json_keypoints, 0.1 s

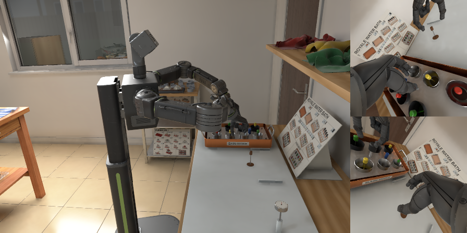R 516 -137 155, 3 3 -100, 97 23 3, 52, tips 12 7 104, 20 71 106, 5 72 105, -8 33 55, -18 33 50. L 549 56 152, -1 1 -100, -69 73 1, 28, tips 13 -19 105, 20 -60 106, 6 -60 106, -8 -34 55, -18 -32 49. Base. Camera 61 -1298 709, 11 93 -35, 99 -14 -6
{"right": {"points": [512.6, -141.1, 275.1, 481.0, -145.6, 154.0, 550.7, -129.3, 156.4], "thumb": [12.5, 7.1, 104.4], "index": [19.5, 71.0, 105.6], "middle": [5.3, 71.6, 105.2], "ring": [-8.2, 33.4, 55.2], "little": [-17.7, 32.6, 50.1]}, "left": {"points": [550.3, 55.2, 271.9, 532.9, 73.5, 152.1, 566.1, 38.3, 151.7], "thumb": [12.7, -18.9, 104.8], "index": [20.4, -59.9, 105.8], "middle": [5.7, -59.8, 105.6], "ring": [-8.3, -33.6, 55.4], "little": [-18.0, -32.3, 49.5]}, "base": [0.0, 0.0, 0.000]}

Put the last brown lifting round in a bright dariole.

{"right": {"points": [506.0, -215.9, 276.5, 473.1, -216.2, 155.7, 544.3, -209.8, 157.4], "index": [19.5, 71.2, 105.5], "middle": [5.3, 71.7, 105.2], "little": [-17.5, 32.6, 50.2]}, "left": {"points": [548.7, -20.4, 266.3, 531.7, -2.5, 146.4, 564.9, -37.7, 146.2], "thumb": [12.9, -18.9, 104.8], "index": [20.4, -60.0, 105.8], "middle": [5.7, -60.0, 105.6], "ring": [-8.4, -33.5, 55.5], "little": [-17.4, -32.4, 48.9]}}
